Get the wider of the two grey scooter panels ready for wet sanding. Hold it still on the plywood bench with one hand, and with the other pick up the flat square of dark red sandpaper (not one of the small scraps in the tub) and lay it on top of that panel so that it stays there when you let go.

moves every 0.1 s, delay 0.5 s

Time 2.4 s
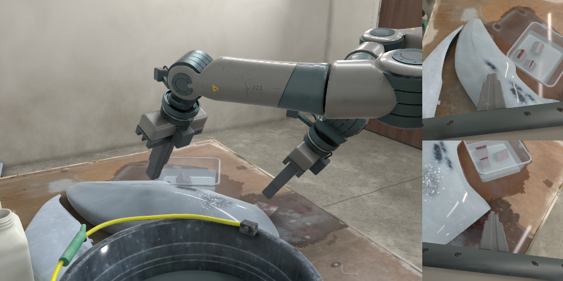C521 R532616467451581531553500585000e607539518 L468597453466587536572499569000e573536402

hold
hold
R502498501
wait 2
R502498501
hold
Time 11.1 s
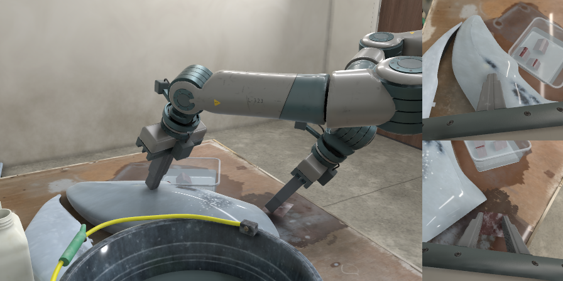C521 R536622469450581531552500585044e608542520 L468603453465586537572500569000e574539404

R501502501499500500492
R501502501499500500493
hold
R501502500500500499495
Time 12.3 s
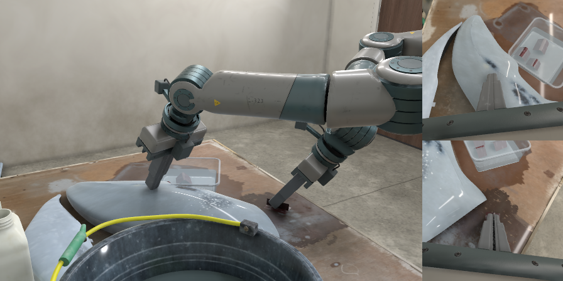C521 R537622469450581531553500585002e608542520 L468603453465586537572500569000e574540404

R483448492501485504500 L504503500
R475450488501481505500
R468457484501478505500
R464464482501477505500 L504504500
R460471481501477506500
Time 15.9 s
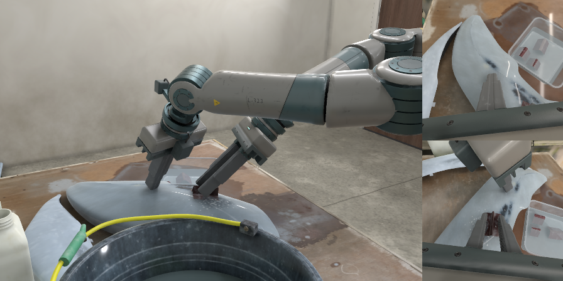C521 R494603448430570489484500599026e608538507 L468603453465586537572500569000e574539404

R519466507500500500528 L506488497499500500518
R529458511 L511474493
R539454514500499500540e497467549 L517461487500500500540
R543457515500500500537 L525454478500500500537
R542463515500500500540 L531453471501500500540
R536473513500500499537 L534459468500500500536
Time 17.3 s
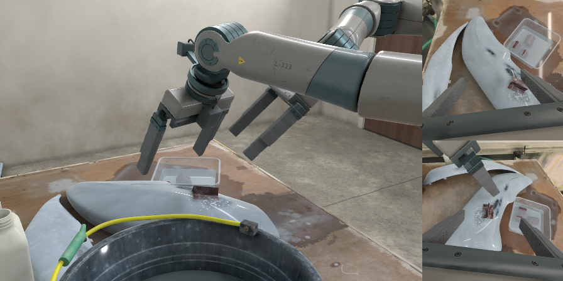C521 R514579455430570489484499599128e607518534 L481582439465587536572501569128e578532372

hold
hold
L502498501
L503497501
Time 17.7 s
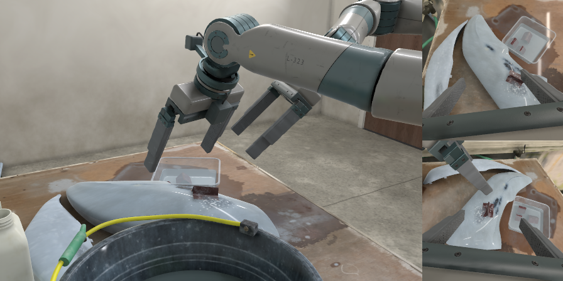C521 R515579455430571489484500599128e607518535 L484579436466587536572500569128e580531367

hold
hold
hold
hold
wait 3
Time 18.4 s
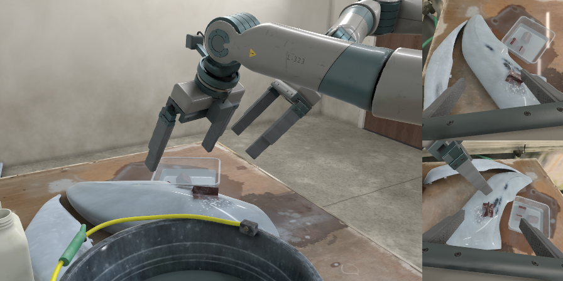C521 R515579455430571489484500599128e607518534 L485579436466587536573500569128e580531367

hold
hold
hold
hold
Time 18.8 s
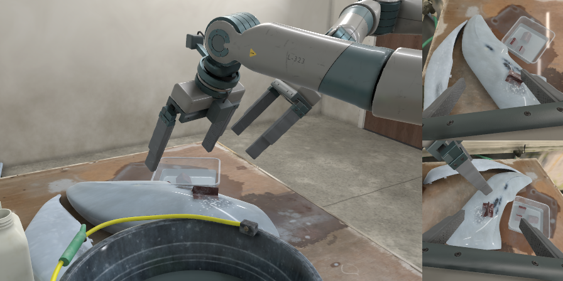C521 R515579455430571489484500599128e607518534 L485579436466587536573500569128e580531367

hold
hold
hold
hold
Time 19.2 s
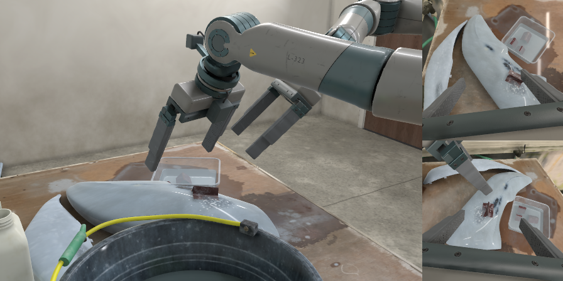C521 R515579455430571489484500599128e607518534 L485579436466587536573500569128e580531367

done
